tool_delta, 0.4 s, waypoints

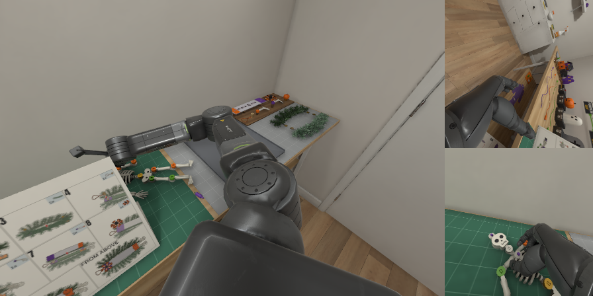R -424 503 412, -37 91 -17, -45 -1 89, 21, tips 15 21 125, 15 72 126, 7 44 73, -10 40 65, -22 39 58. L -592 453 -510, -93 6 35, 26 -57 78, 96, tips 15 12 123, 21 -106 124, 4 -106 125, -13 -107 122, -28 -104 102. Base. Head -69 41. Camera 555, 2 66 75, 100 -2 0

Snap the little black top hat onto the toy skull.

R445456460501500500501t500499500i500500500m500500501r500500500l500500501 L500501499500500500500 B500500500
